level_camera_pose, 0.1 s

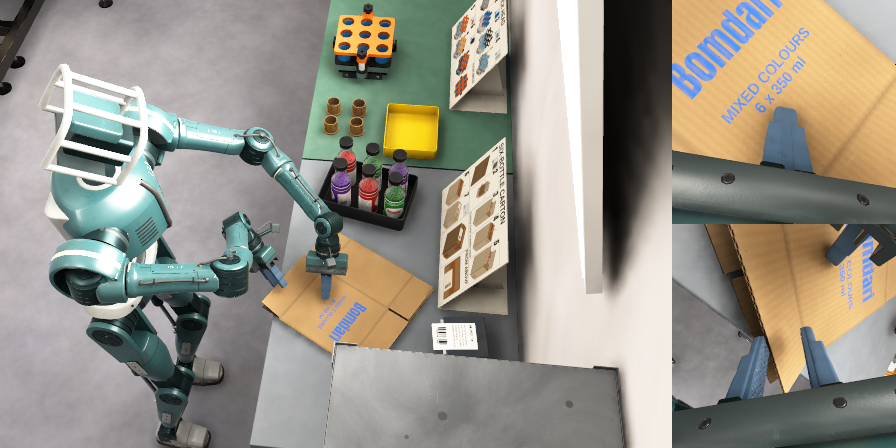R -196 1799 1106, 49 79 -37, 64 -61 -46, 33. L -64 1825 1081, -6 84 -54, -99 1 13, 0. Base. Camera 2703, -2 81 59, 100 2 0
R451950526549579463564439454033 L484956520494584446401501513000 B500500500

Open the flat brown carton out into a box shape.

R455946524551577461562436454032 L483959521493585447401500513000
